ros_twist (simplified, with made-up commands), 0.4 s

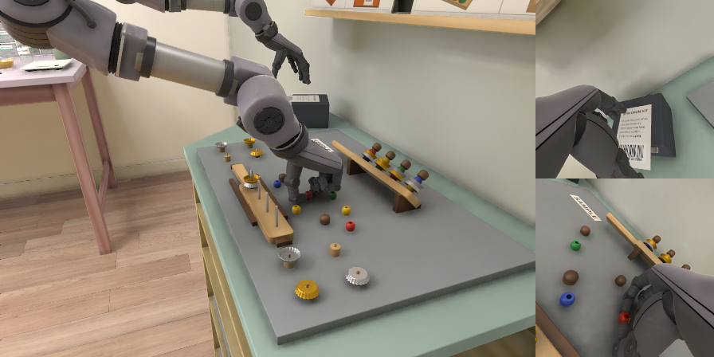R 424 -462 12, 0 0 -100, 99 13 0, 6, tips 15 30 109, 22 58 110, 5 44 74, -11 40 66, -27 38 59. L 622 -25 130, 0 0 -100, -100 0 0, 96, tips 15 12 123, 26 -105 124, 5 -106 125, -16 -106 122, -40 -102 103. Base. Camera 97 -961 351, 39 81 -45, 90 -44 -2

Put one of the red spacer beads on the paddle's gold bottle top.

right_twist: {linear: {x: 0.000, y: 0.000, z: 0.000}, angular: {x: 0.00, y: 0.00, z: 0.00}}
right_gripper: {position: 0.000}
right_thumb: {thumb_x: 0.002, thumb_y: 0.006, thumb_z: -0.004}
right_index: {index_x: 0.001, index_y: -0.007, index_z: -0.006}
right_middle: {middle_x: 0.000, middle_y: 0.000, middle_z: -0.005}
right_ring: {ring_x: 0.000, ring_y: 0.000, ring_z: -0.005}
right_little: {little_x: 0.000, little_y: 0.000, little_z: -0.005}
left_twist: {linear: {x: 0.000, y: 0.000, z: 0.000}, angular: {x: 0.00, y: 0.00, z: 0.00}}
left_gripper: {position: 0.096}
left_thumb: {thumb_x: 0.000, thumb_y: 0.000, thumb_z: 0.000}
left_index: {index_x: 0.000, index_y: 0.000, index_z: 0.000}
left_middle: {middle_x: 0.000, middle_y: 0.000, middle_z: 0.000}
left_ring: {ring_x: 0.000, ring_y: 0.000, ring_z: 0.000}
left_little: {little_x: 0.000, little_y: 0.000, little_z: 0.000}
cmd_vel: {linear: {x: 0.000, y: 0.000}, angular: {z: 0.000}}
